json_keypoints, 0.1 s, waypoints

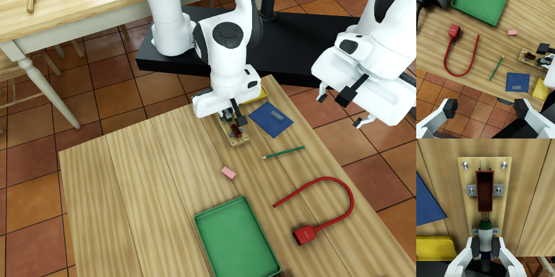R 430 -80 48, 0 -1 -100, 55 -84 1, 16. L 523 186 231, 30 -30 -91, -57 -82 8, 80. Camera 936 -2 737, -50 -14 -86, -19 98 -6
{"right": {"points": [429.7, -78.9, 168.4, 420.4, -64.7, 48.2, 440.3, -95.0, 48.6]}, "left": {"points": [487.1, 221.7, 339.7, 494.8, 145.1, 235.0, 551.7, 226.9, 227.0]}}

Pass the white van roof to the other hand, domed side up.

{"right": {"points": [430.0, -80.2, 168.8, 417.8, -61.2, 48.8, 442.9, -98.8, 48.8]}, "left": {"points": [487.3, 221.5, 339.8, 495.0, 144.3, 235.5, 551.9, 226.0, 227.1]}}
